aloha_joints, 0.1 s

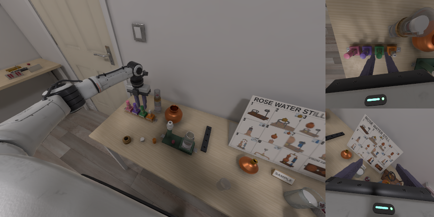R joints -26 34 76 132 -100 88 -43, 336 -514 1056, 83 1 -55, 28 -87 41, 128. L joints 70 37 -70 60 72 -88 -158, 584 328 837, 1 0 -100, 3 -100 0, 36. Torso joints 370. Base. Head 20 46. Camera 146 27 1341, 66 23 -72, 33 -94 0
[1.214, 0.648, -1.217, 1.046, 1.258, -1.535, -2.756, 0.28, -0.447, 0.587, 1.328, 2.303, -1.754, 1.527, -0.753, 1.00, 0.370, 0.000, 0.000, 0.000, 0.341, 0.797]

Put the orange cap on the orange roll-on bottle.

[1.199, 0.735, -1.204, 1.259, 1.241, -1.537, -2.633, 0.28, -0.447, 0.587, 1.329, 2.304, -1.753, 1.528, -0.753, 1.00, 0.370, 0.000, 0.000, 0.000, 0.340, 0.797]
